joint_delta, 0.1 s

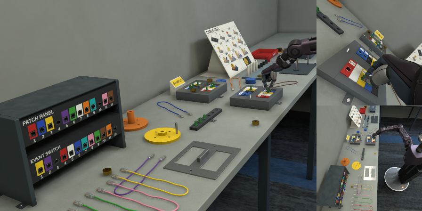R joints 69 90 -81 87 80 -39 17, 456 -528 68, 5 -1 -100, 97 -24 5, 0, tips 13 33 105, 14 45 105, 5 38 54, -9 34 48, -18 34 44. Torso joints 640. Base. Camera 256 1039 529, 40 -86 -32, -91 -40 -8

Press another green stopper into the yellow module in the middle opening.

R497499498498499505501500t501507498i501493498m500500500r500500500l500500500 B500500500
